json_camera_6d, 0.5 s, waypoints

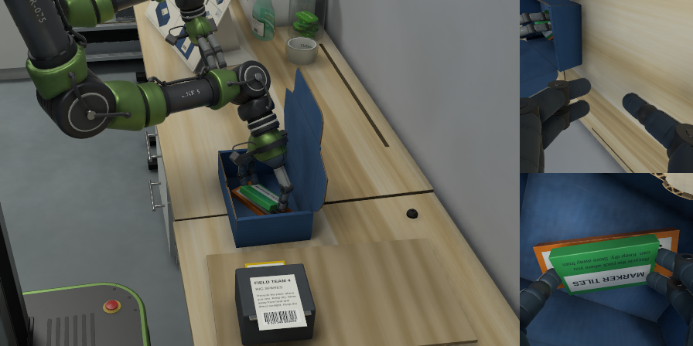R 11 39 1419, -4 79 61, -65 -48 59, 82, tips 0 -50 145, 12 52 146, -12 45 145. L -101 -233 1633, 38 92 -8, -18 16 97, 30, tips 0 24 145, 12 -23 147, -12 -23 146. Base. Camera 922, 3 -80 -60
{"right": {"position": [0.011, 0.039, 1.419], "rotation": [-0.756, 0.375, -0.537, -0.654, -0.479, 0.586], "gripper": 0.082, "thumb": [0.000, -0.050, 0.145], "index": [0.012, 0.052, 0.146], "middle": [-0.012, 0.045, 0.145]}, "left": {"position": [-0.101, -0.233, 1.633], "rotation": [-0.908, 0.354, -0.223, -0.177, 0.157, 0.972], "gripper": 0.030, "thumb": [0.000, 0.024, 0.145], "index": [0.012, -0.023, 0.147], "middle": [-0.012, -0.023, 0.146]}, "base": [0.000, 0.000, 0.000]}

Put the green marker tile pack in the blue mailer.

{"right": {"position": [0.011, 0.045, 1.422], "rotation": [-0.751, 0.512, -0.416, -0.651, -0.470, 0.597], "gripper": 0.067, "thumb": [0.000, -0.047, 0.145], "index": [0.012, 0.048, 0.146], "middle": [-0.012, 0.044, 0.145]}, "left": {"position": [-0.099, -0.233, 1.634], "rotation": [-0.909, 0.353, -0.223, -0.178, 0.157, 0.972], "gripper": 0.030, "thumb": [0.000, 0.024, 0.145], "index": [0.012, -0.023, 0.147], "middle": [-0.012, -0.024, 0.146]}, "base": [0.000, 0.000, 0.000]}
